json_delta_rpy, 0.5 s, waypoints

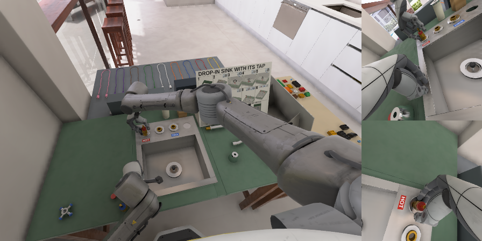R 658 69 892, -14 -40 -90, 30 85 -43, 33, tips 15 26 134, 25 75 136, 7 76 136, -11 43 71. L 411 104 870, 0 0 -100, -98 -22 0, 6, tips 17 -40 134, 25 -61 135, 6 -62 135, -11 -43 72. Base. Head -12 50. Camera 129 -15 1559, 63 -13 -77, -21 -98 0

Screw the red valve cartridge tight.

{"right": {"position": {"x": -1.7, "y": -0.3, "z": -0.2}, "rotation": {"roll": 0.2, "pitch": 0.2, "yaw": 51.4}, "thumb": {"thumb_x": 0.4, "thumb_y": -0.8, "thumb_z": 0.0}, "index": {"index_x": 0.0, "index_y": -0.1, "index_z": 0.0}, "middle": {"middle_x": 0.0, "middle_y": 0.1, "middle_z": 0.0}, "ring": {"ring_x": 0.0, "ring_y": 0.0, "ring_z": 0.1}}, "left": {"position": {"x": -0.1, "y": 0.8, "z": -4.4}, "rotation": {"roll": 0.2, "pitch": -0.1, "yaw": 0.0}, "grip": 0.07, "thumb": {"thumb_x": 0.0, "thumb_y": 1.2, "thumb_z": 0.6}, "index": {"index_x": 0.0, "index_y": -0.1, "index_z": 0.0}, "middle": {"middle_x": 0.0, "middle_y": 0.1, "middle_z": 0.0}, "ring": {"ring_x": 0.0, "ring_y": 0.0, "ring_z": 0.1}}, "base": {"forward": 0.0, "left": 0.1, "turn_left": 0.0}, "head": {"pan": -0.1, "tilt": -0.1}}
